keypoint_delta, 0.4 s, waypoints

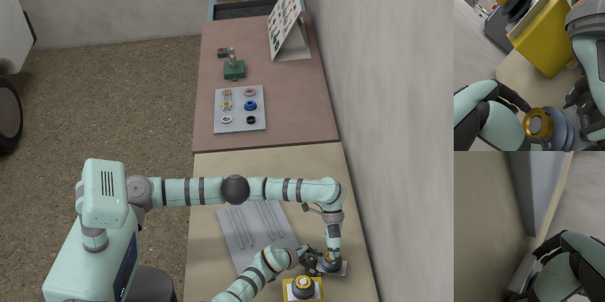R 130 1373 979, 77 60 -22, 27 0 96, 34, tips 13 8 105, 12 70 105, 6 38 53. L 162 1319 969, 0 100 -1, -5 1 100, 23, tips 14 -15 104, 13 -63 105, 5 -38 53. Base. Camera 1383, -8 66 75, 99 12 0

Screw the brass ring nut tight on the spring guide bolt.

R499500501505500514497500486t502527495i504473494m500500500 L500499501500500486501501515t500494499i501507499m500500500
